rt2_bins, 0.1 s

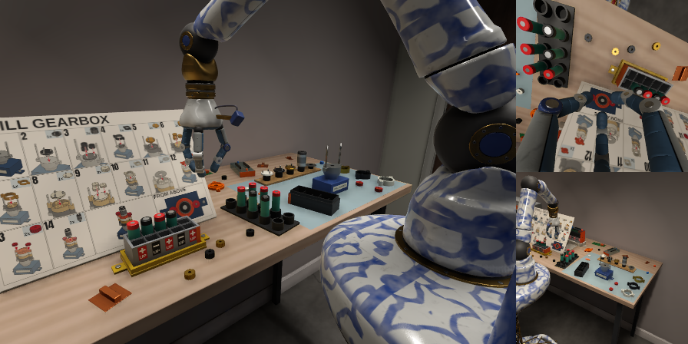R 469 234 155, 0 1 -100, 1 100 1, 31, tips 0 -24 146, 20 11 146, -20 11 146. Base. Camera -84 436 332, 81 -50 -30, -52 -85 2

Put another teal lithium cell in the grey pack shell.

0 134 107 129 128 128 128 200 128 128 128 128 128 128 128 128 128 128 128 128
